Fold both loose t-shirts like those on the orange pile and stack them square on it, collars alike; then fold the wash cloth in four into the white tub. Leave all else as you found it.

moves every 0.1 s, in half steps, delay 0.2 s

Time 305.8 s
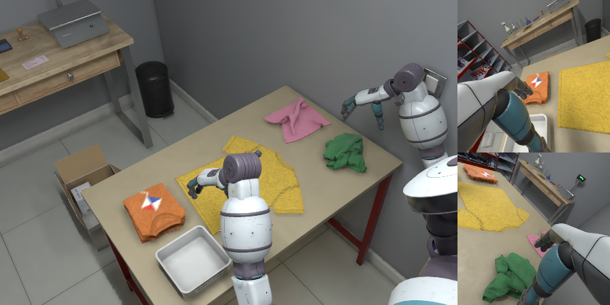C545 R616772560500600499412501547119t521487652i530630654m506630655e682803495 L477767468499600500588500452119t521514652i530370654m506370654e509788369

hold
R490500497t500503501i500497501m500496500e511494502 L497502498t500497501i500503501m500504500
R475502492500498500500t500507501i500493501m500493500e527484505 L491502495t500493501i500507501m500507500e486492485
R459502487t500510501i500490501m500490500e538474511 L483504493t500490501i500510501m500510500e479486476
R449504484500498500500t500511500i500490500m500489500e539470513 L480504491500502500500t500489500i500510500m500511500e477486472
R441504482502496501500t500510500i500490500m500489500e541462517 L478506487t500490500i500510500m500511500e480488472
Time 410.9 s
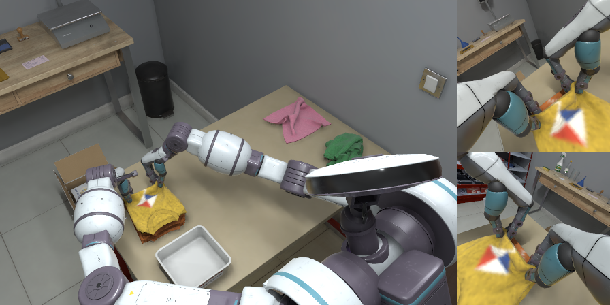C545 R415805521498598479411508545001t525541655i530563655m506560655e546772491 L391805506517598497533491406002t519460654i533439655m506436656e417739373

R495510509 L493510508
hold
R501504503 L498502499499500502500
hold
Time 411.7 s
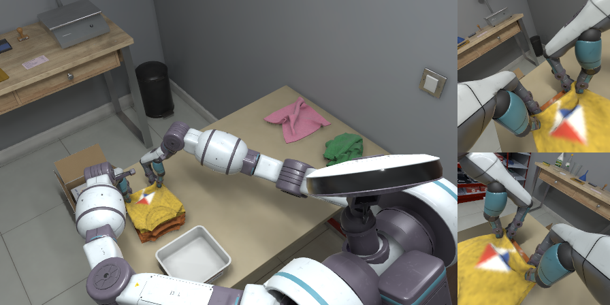C545 R413808524499597477412510546001t525541655i531563655m506560655e544770490 L389807509518598494533488406002t519460654i532438655m506436656e419740378

R486502520t496488499i499521500m499525501 L489502519502500501500t503511500i500477501m501482500
R487498518503498502500t497484499i499520499m500522500 L492498518t502515500i499478500m500477500
R489492515505500503500t497483500i499520498m500516499 L493492517503500502500t501516501i499480499m500483500
R493488508505500503500t498489500i500508499m500507499 L494486510505500503500t500511500i500492499m500492500
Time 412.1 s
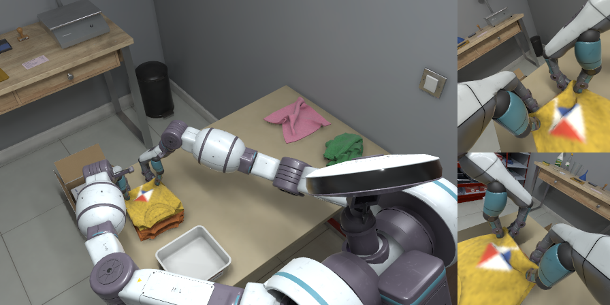C545 R410808527499597477412510546020t523537653i530577655m506578655e540767489 L387807512518598495533489406020t521464653i530423656m506423655e420740382

R497482505505500503500i500502500 L497482505506500506500t500502500i500498499m500499500
R499478502507500504500t500501500 L497478501506500506500t500498500
R499474502507500504500t501504500 L497474501507500504500t500496500
R500474500505500503500m500499500 L500474500505500503500
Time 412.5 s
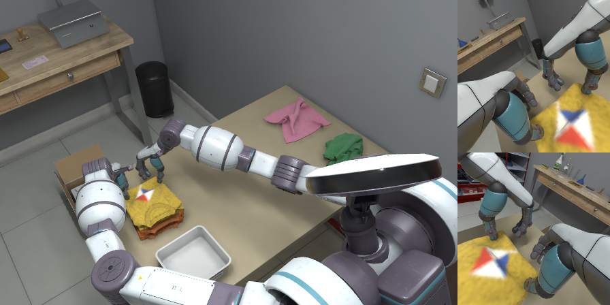C545 R409805529497598481411506546045t520523653i530589655m506589654e541766490 L386804514515599498533494406042t522475653i530411654m506412655e420739382

R500476500505500503500t501503500 L500476500505500503500e492486486
R503478499505500503500 L501478498505500503500
R504478500505500503500 L501478498505500503500
R507480500503500502500 L504478498503500502500
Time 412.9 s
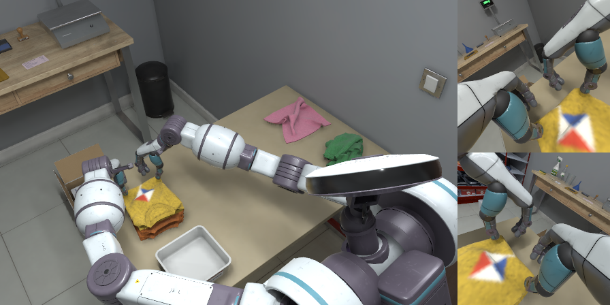C545 R409800530495599485411502546041t521527653i530588655m506588654e542767491 L386799514513599502533498406040t522472653i530412654m506412655e418737378

R507480500502500504500e516500512 L505478499503500502500
R508480498504500505500 L505480496505500503500
R508478498 L508480495505500503500
R512482495503500502500 L507480492503500502500
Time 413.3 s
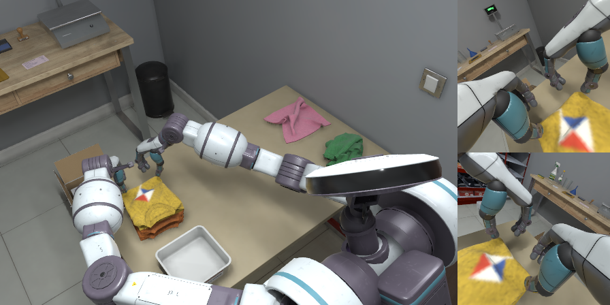C545 R410796530492599488411499547040t521528653i530588655m506588654e546767493 L387795514511599505533501406040t522472653i530412654m506412655e417736375

R513480498505500503500 L508480495503500502500
R515482497505500503500 L510482494505500503500
R515480497503500502500 L513482494505500503500
R516482496503500502500 L511482493503500502500
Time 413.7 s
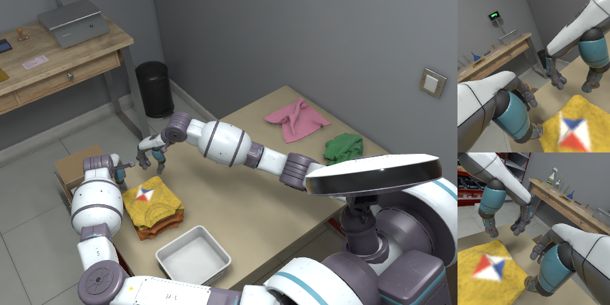C545 R413792529490599491412495546040t521528653i530588655m506588654e549769495 L388791513509599508533505406040t522472653i530412654m506412655e416735371

R515482495503500502500 L511482493503500502500
R516486496503500502500 L511486493503500502500
R515488495 L510488492503500502500
R511492497502500501500 L508492495
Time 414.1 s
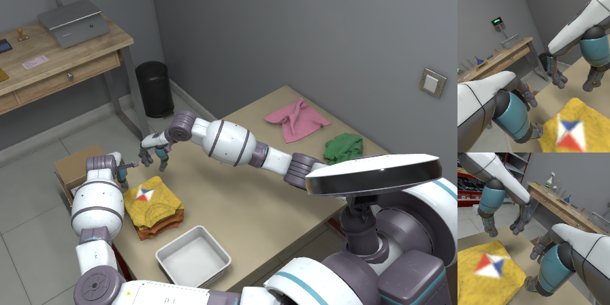C545 R416787528488599495412492546040t521528653i530588655m506588654e553770497 L391787511506599512533509406040t522472653i530412654m506412655e415734367

R503496499
hold
hold
hold
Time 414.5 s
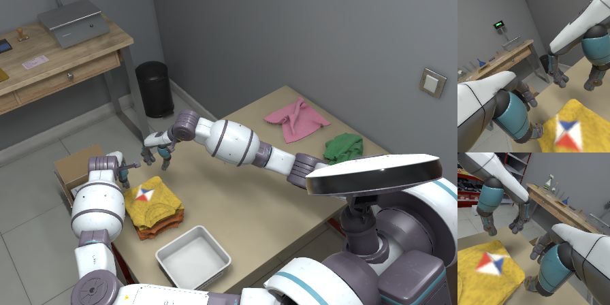C545 R418787528488599495412491546040t521528653i530588655m506588654e554771497 L392785511506599513533510406040t522472653i530412654m506412655e414734366

Re491512488
R500498500e482526471 Le498494499
Re477532461
Re477528461
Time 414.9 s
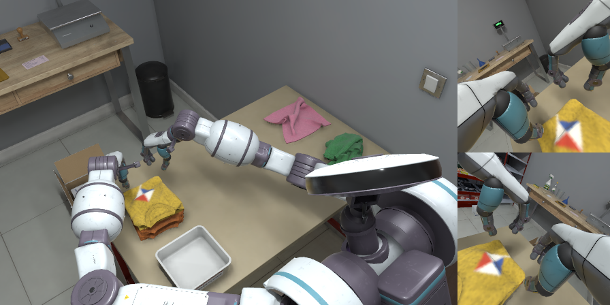C545 R417786528487599495412491546040t521528653i530588655m506588654e552774494 L392786511506599512533510406040t522472653i530412654m506412655e414733366

R500502500
hold
hold
hold
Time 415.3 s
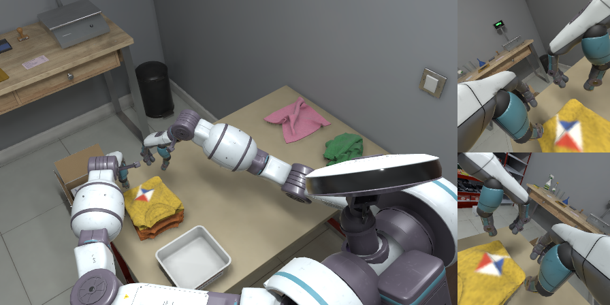C545 R417787528488599495412491546040t521528653i530588655m506588654e549777489 L391786511506599512533510406040t522472653i530412654m506412655e414733366

hold
R504498500 L503500499
R526494504502502501500 L514494499501504503500
R552488507503506502500e553512531 L529488498501506503500
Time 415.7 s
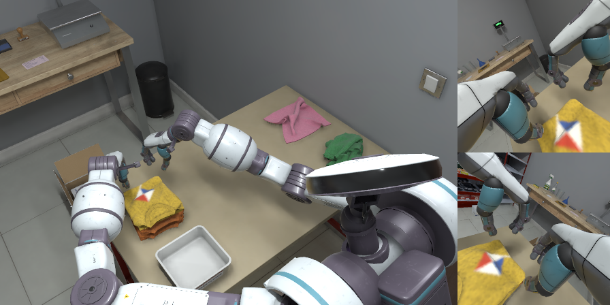C545 R417787528488599495412491546040t521528653i530588655m506588654e550777490 L392786511506599512533510406040t522472653i530412654m506412655e414733366

R571484509504508500500e575508546 L541482497501508503500
R577482511504508500500e577506543 L546480497501508503500
R578484509504508500500 L548480498501510505500
R581484508504508500500 L550482497501510505500
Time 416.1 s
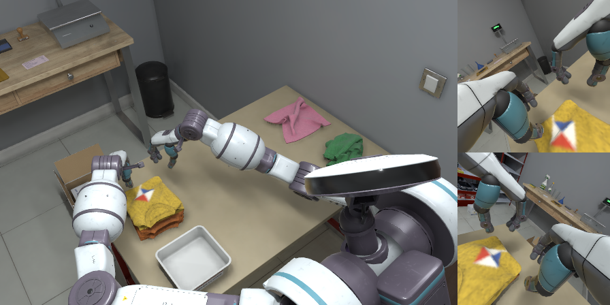C545 R428784529487599499414489550040t521528653i530588655m506588654e563780497 L398783510505599513529511405040t522472653i530412654m506412655e413732363

R585484509506508501500 L555484497500512504500
R593484511506508501500 L557482498501512503500
R598486511506510501500 L562482502502512504500
R601486513506510501500 L564486501501512505500e498488499
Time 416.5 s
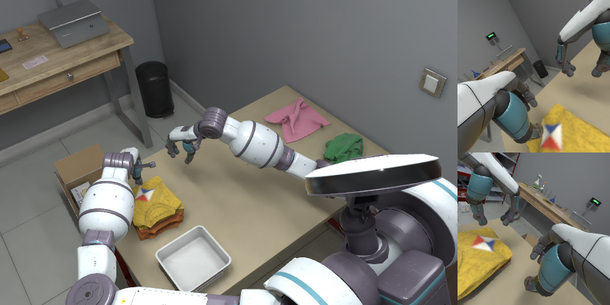C545 R448780532485599505418484555040t521528653i530588655m506588654e578785500 L410779509502599514520513403040t522472653i530412654m506412655e413731361

R601490513505510499500 L567490500500512504500
R603494514505512499500 L567492500501512503500
R604498512504512500500e592512505 L571498502502512501500
R604502512503510502500e597510504 L570500504504512500500
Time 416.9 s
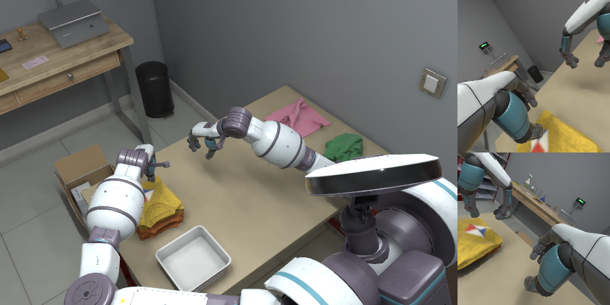C545 R469777535484598512422480560040t521528653i530588655m506588654e596789501 L423776509499599515511515402040t522472653i530412654m506412655e413730361

R606500516502510501500 L572500503504514500500
R607504514500510500500 L573502501503514499500
R609502515500510500500 L574498504503514499500
R611502517502510501500 L574500504505514499500e503504511
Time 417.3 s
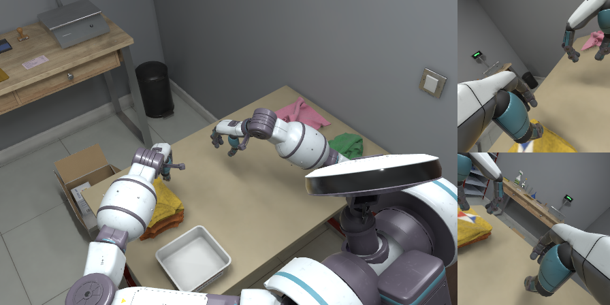C545 R488777537483597515427478565040t521528653i530588655m506588654e616791501 L437776510500598518503518402040t522472653i530412654m506412655e413731362

R613502518503510499500 L578500506505514499500
R612502515503510499500 L579500507504514498500
R610504514500512500500 L579500507503514499500
R609504515500512500500 L579500507504512500500
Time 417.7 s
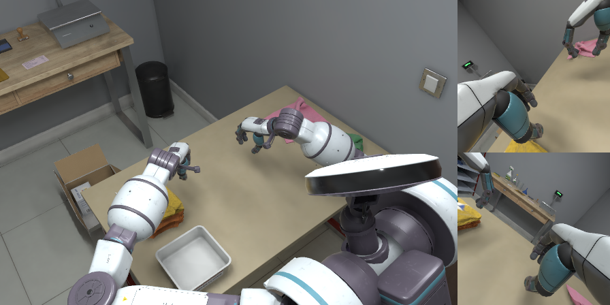C545 R514778541484597518433475570040t521528653i530588655m506588654e639790498 L455776511502598521493521403040t522472653i530412654m506412655e414733365

R608502517502510501500 L580500510505512499500e506508525
R600502515502508501500 L577502511504512498500
R564502510500506500500 L548500505503508499500
R524500503 L518502501
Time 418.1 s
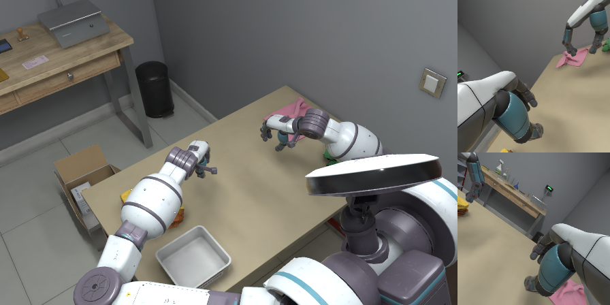C545 R534778544483597520438474574040t521528653i530588655m506588654e661786491 L469776512504597524485524404040t522472653i530412654m506412655e415735370

L497502501
hold
L500500500
hold
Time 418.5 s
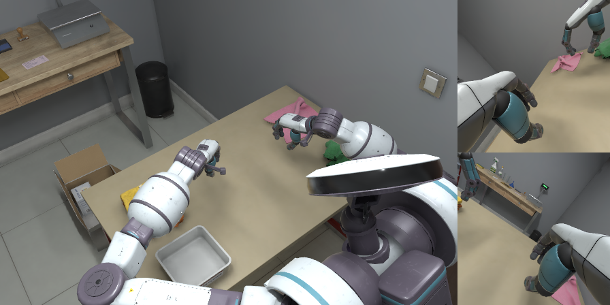C545 R539778544484597520439474575040t521528653i530588655m506588654e664786490 L473776513505597524483525405040t522472653i530412654m506412655e416735371

R502500501 L503498499
R502502501 L503498499
R502502501
L502500501
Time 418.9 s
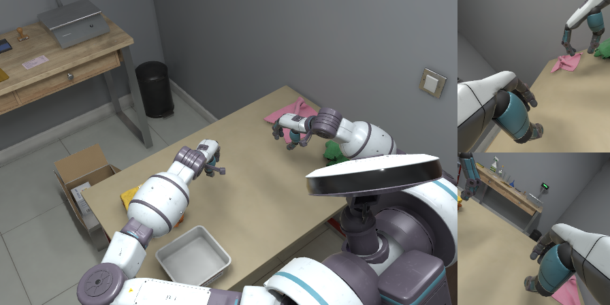C545 R539778544484597520439474575040t521528653i530588655m506588654e664785490 L474776513505597524483525405040t522472653i530412654m506412655e416735371

hold
hold
R541500505502504501500e544482484 L532500505501506498500
R580500510502508501500 L566500511503512499500
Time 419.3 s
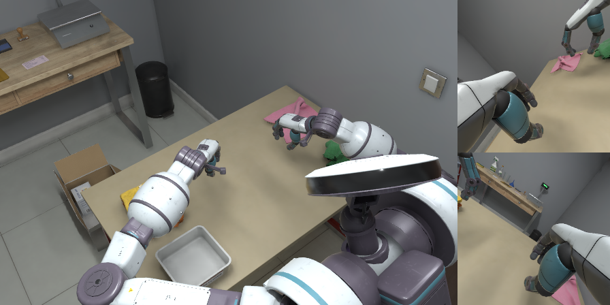C545 R540778545484597520439474575040t521528653i530588655m506588654e664785490 L474776513505597524483525405040t522472653i530412654m506412655e416735371

R602500511503510502500 L590500513504514500500
R601502510502510504500 L591498514504514500500
R593502511502510501500 L586500516504514500500e518508545
R585500509502510501500 L582502518505514499500e518506548
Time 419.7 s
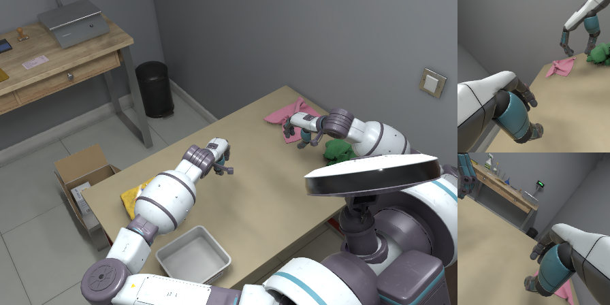C545 R555779547484596523444472578040t522528653i530588655m506588654e682780481 L487776515507596526476527407040t522472653i530412654m506412655e419738378

R581500508502510501500 L583502521505512499500
R580502505500508500500 L586504523504512498500
R579498507501506498500 L591500526506514497500
R579500504501506498500 L593506527506514497500e532518556
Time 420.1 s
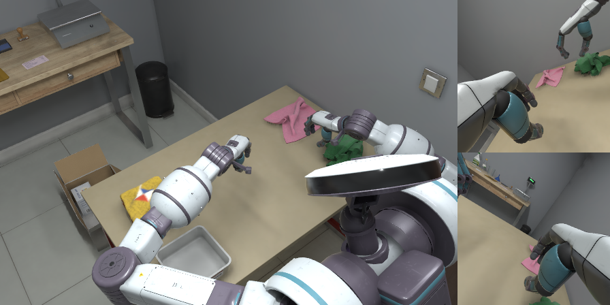C545 R573779548484595525450470581040t522528653i530588655m506588654e693780468 L505776518511595528467530410040t522472653i530412654m506412655e423740389

R576502505501506498500 L594510530506512497500e537520559
R576500505 L596510533506512497500e542522562
R574502504498504499500 L598514534506512497500e548526565
R572502503498506499500 L600516535506514497500
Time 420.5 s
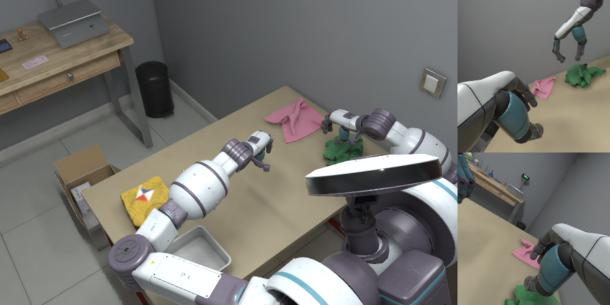C545 R590779549485595526453470583040t522528653i530588655m506588654e699783455 L525777524515594531460534415040t522472653i530412654m506412655e431744401

R565500504500506500500 L600518535506514497500
R561498503 L599520537506512497500
R557500501500504500500 L596520538506512497500e558524560
R553502501501506498500 L593522539506512497500e560520556
